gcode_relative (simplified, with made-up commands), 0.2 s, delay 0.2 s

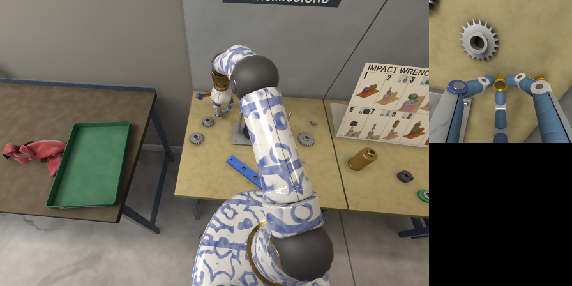R 603 201 720, 0 -1 -100, 98 -19 0, 20, tips 0 -18 147, 15 8 147, -15 9 147. Base. Camera 7 159 1453, 50 6 -86, 12 -99 0

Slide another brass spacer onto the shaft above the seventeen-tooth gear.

G91 G1 X-5.7 Y-11.7 Z43.7 A0.0 B0.0 C0.0 S5.3
